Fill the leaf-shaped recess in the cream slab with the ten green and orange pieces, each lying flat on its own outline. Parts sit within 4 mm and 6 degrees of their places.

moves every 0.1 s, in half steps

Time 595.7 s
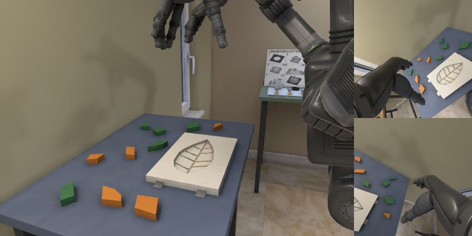C519 R521508460500600500414500550096t515488623i521606624m504606625r487607622l472604602e594482505 L508507373500600500586500450096t515512623i521394624m504394625r487393622l472396602e547497294

R503498501 L503498501
R501500502
L501500502
Re501494502 Le499494496
Re503488503 Le500490494
R503500501e505482503 Le499484492
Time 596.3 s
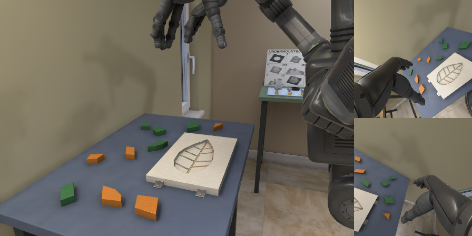C519 R521508460500600500414500550096t515488623i521606624m504606625r487607622l472604602e594481505 L508507373500600501586500450096t515512623i521394624m504394625r487393622l472396602e547496293

Re506482504 Le499486490
Re506478504 Le498482488
R501500504e506474504 Le498480488
Re506472504 L501500502e498478488
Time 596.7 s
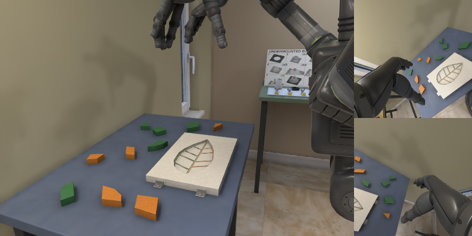C519 R521508460500600500414500550096t515488623i521606624m504606625r487607622l472604602e595477506 L508507373500600500586500450096t515512623i521394624m504394625r487393622l472396602e547492291

Re505470503 Le498478486
Re503468503 Le496478487
Re503466503 Le496476487
Re503466503 Le496476487
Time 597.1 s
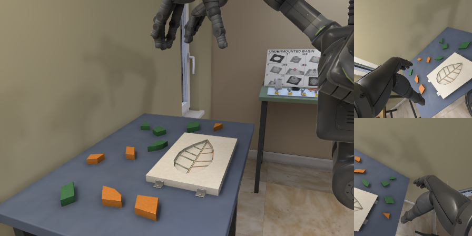C519 R521508460500600500414500550096t515488623i521606624m504606625r487607622l472604602e596471507 L508507372500600500586500450096t515512623i521394624m504394625r487393622l472396602e547488289

Re503466503 Le494478489
Re501468502 Le494480489
Re501468502 Le493482490
Re499468503 Le493482492
